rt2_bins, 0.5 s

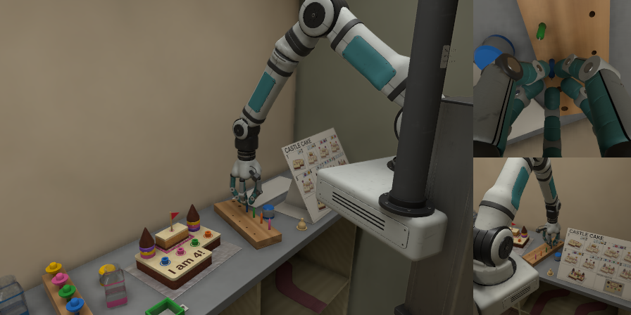R 532 221 936, 0 0 -100, 88 48 0, 19, tips 0 -18 146, 17 -6 147, 11 14 147, -10 14 147, -17 -6 147. Camera -439 674 1441, 87 -37 -31, -40 -92 -1

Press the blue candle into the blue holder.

0 128 128 115 128 128 128 255 128 135 128 121 131 128 124 122 128 132 122 128 135 131 128
